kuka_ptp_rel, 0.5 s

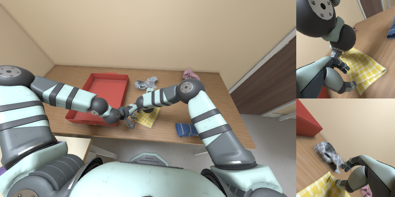R joints 98 -14 51 86 70 54 22, 568 37 62, 50 -2 -87, 87 -4 50, 32, tips 13 17 104, 20 61 105, 5 62 105, -8 33 55. L joints 118 42 42 143 27 42 -29, 380 97 89, 1 -22 -98, -94 32 -8, 32, tips 12 -17 104, 20 -61 105, 5 -62 105, -9 -34 56. Torso joints 716. Base. Head 5 55. Camera 127 8 638, 57 5 -82, 9 -100 0

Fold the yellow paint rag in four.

R: PTP_REL {A1 9.70, A2 8.25, A3 -0.89, A4 7.43, A5 -16.32, A6 -11.09, A7 -15.39}
R: GRIP(34.2)
R: SET_index({index_x -0.1, index_y -0.9, index_z 0.6})
R: SET_middle({middle_x -0.1, middle_y -1.0, middle_z 0.1})
L: PTP_REL {A1 0.05, A2 0.07, A3 -0.01, A4 0.02, A5 0.01, A6 -0.06, A7 -0.02}
L: GRIP(32.1)
